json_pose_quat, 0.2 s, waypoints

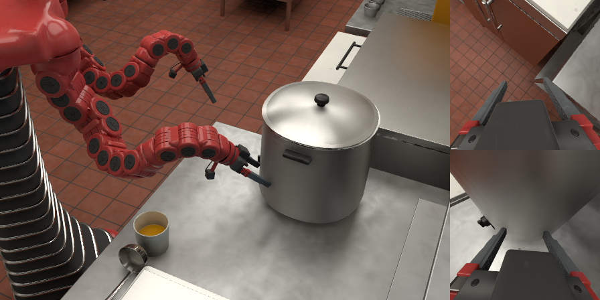R 635 -497 113, 73 0 -69, -2 -100 -1, 80. L 640 42 63, 42 -10 -90, -2 -99 10, 80. Camera 112 -1667 1227, 26 74 -63, 95 -32 1
{"right": {"position": [0.635, -0.497, 0.113], "rotation": [0.003, -0.918, 0.011, -0.395], "gripper": 0.080}, "left": {"position": [0.640, 0.042, 0.063], "rotation": [0.052, 0.976, 0.000, 0.213], "gripper": 0.080}}

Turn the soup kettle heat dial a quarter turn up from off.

{"right": {"position": [0.660, -0.501, 0.111], "rotation": [0.011, -0.908, -0.015, -0.418]}, "left": {"position": [0.641, 0.042, 0.063], "rotation": [0.052, 0.976, 0.001, 0.211]}}
